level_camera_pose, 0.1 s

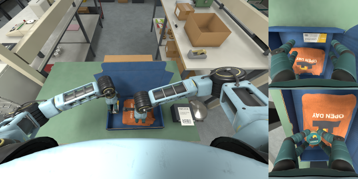R 33 599 160, 0 100 0, 0 0 100, 16, tips 19 -15 130, 19 17 131, -19 21 132, -19 -19 131. L -128 600 238, 0 100 0, -4 0 100, 93, tips 19 54 131, 19 -55 132, -19 -55 132, -19 54 131. Base. Head 0 60. Camera 697, 0 87 50, 100 0 0
R508650290500600500500500600016t500500500i500500500m500500500r500500500 L468650310500600500496500600093t500500500i500500500m500500500r500500500 B500500500 E500500

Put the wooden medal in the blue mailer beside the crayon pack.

R507650290500600500501500600000t499510496i504481492m504479492r504523490 L461647309500600500496500600075t500489500i500510500m500510500r500489500 E499500
